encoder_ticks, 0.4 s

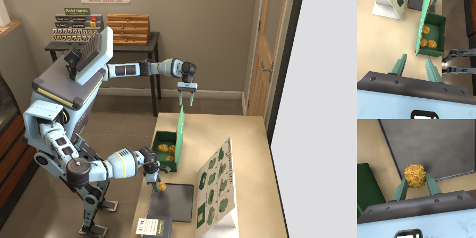R joints 107 47 -92 91 76 -72 44, 582 -280 52, 18 3 -98, 4 -100 -2, 46. L joints 106 34 -61 61 107 -88 -64, 641 201 224, 0 -65 -76, -100 0 0, 50. Torso joints 404. Base. Camera 895 -1256 1259, -16 77 -61, 98 18 -2
3263,2585,1000,3084,2917,1226,2546,46,3252,2439,1357,2737,3267,1045,1318,50,404,0,0,2048

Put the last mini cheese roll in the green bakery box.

3338,2509,1009,3207,2938,1129,2730,45,3252,2438,1357,2736,3267,1045,1318,50,404,0,0,2048
